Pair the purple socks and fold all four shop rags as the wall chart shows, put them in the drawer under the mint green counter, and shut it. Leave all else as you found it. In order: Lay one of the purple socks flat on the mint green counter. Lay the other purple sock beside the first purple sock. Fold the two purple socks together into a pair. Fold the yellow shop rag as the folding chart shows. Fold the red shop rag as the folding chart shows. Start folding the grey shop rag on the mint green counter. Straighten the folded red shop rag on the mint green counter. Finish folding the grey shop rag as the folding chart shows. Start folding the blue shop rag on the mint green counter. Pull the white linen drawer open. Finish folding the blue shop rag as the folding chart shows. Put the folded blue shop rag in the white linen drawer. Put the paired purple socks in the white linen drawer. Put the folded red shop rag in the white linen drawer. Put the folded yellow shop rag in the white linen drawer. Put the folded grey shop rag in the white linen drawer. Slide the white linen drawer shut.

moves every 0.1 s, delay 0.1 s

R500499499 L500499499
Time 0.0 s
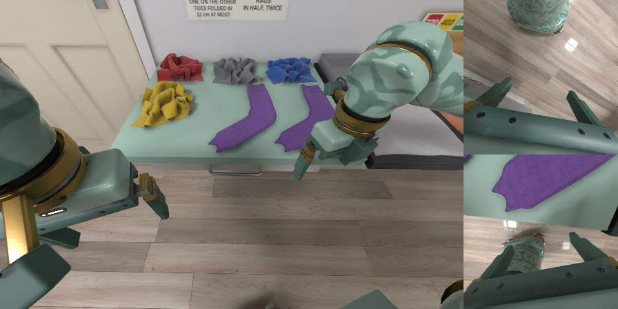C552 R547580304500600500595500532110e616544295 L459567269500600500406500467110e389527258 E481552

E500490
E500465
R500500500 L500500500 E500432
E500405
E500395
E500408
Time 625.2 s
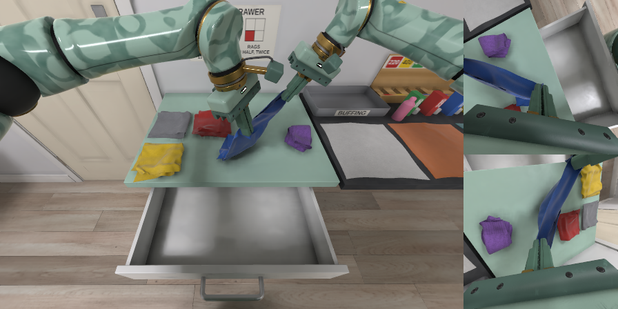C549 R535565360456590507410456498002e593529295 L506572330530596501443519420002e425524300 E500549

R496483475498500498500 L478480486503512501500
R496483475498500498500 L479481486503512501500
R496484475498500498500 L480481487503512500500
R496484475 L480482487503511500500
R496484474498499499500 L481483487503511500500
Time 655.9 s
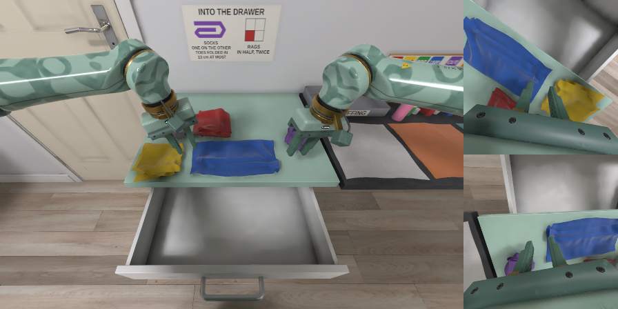C549 R541588329482598504404483478030e609532285 L467590332517598504408517465030e397530291 E500549

R500500499501496499500 L499500501499496500500
R500499499501494499503 L499499501499494500500
R499499498501493499500 L499499502498492500500
R499499498501491499500 L499499502498491501503
R499499498502490499500 L499499502498490501500
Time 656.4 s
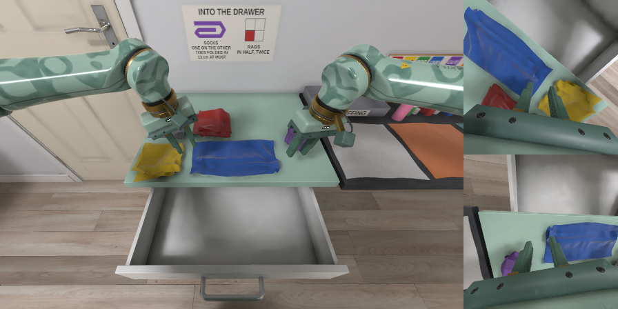C549 R541588329483599504406485469033e609531285 L467590333516599503412516455031e397530291 E500549

R499499498502489499500 L499499503498488500500
R499499497502488499500 L498500503498487500500
R499499497502486499500 L498500503498486501500
R499499498502485498500 L498499504497485501500
R499499498502485498500 L499498504497484501500
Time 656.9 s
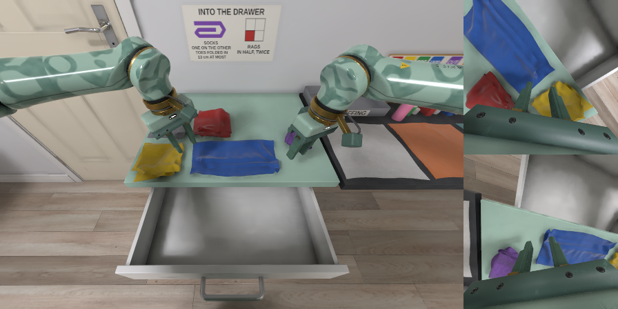C549 R541588328484599504415488448033e609530285 L466590335514599503424513436033e398530292 E500549

R498500498502484498500 L498499504497483501500
R498500497502483499500 L498499504497482501500
R499499497503483498500 L499499505497482500500
R499499497503482498503 L499499505498482501500
R498499497502482498500 L498499505498482501500
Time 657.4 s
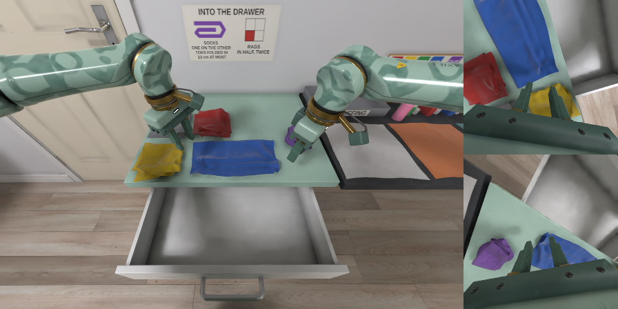C549 R540588327487599504434494425033e607529286 L465589337513599502448508415033e400530293 E500549

R498499497502482498500 L498499505497481501503
R499499498502482498500 L498499505497481501500
R498499498502481498500 L499499505497481501500
R498499498502481498500 L499499505498481501500
R498499498502481498500 L499500505498481501500
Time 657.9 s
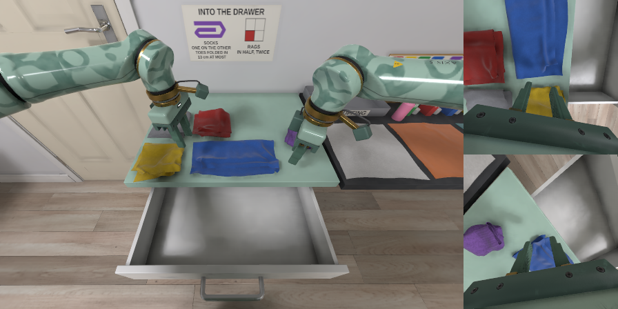C549 R539588326489599503463499407036e606527287 L464589340510599501480503402036e402531294 E500549

R498500498501482498500 L498500505498482501500
R498500498501482498500 L499499504498482501500
R498499498501482498500 L499499504498482501500
R498499498502483498500 L500499504498483501500
R497499499502484498500 L500500505498484501500
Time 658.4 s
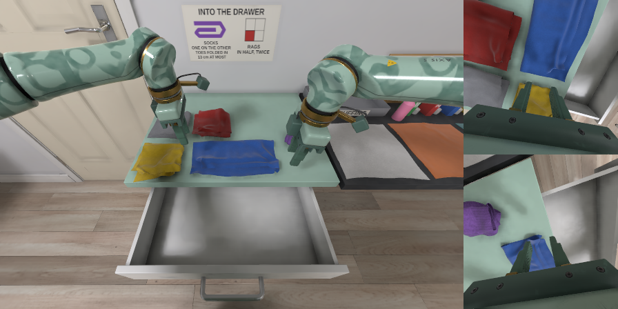C549 R538588325492600503495502400036e604525288 L463589343508600500513499401036e404531295 E500549

R497499500501484499500e495493502 L500500505498485501500
R497499500501484499500 L500500504498485501500
R496500499501484498500 L502499504498485502500
R494500499501484498500 L504499504498485502500
R492500499501484498500 L506500505499485502500
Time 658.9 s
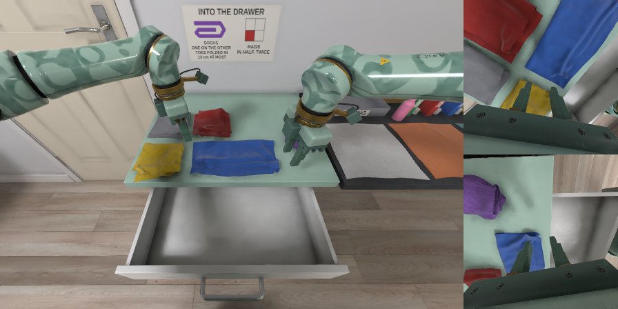C549 R536588325494600503524504403036e602522289 L464589346506600499540496409036e408531296 E500549

R491500499501483498500 L507501505499484501500
R491500499501483498500 L507501505498484501500
R490501500501483498500 L509501505498484502500
R489502500501482498500 L510501506498484502500
R489502499501482498500 L511502505499485502500
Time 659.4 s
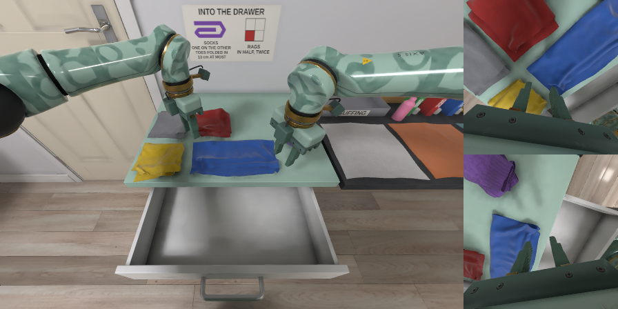C549 R531589325496600503553505415036e597521292 L468590349503600497565496424036e414532299 E500549

R488501499501483498500 L511502505499485502500
R487501499501483498500 L511502505498485502500
R487501499501483498500 L512502505498485501500
R486502499501484498500 L513502504499486501500
R486502500500485499500 L513502503499486502500
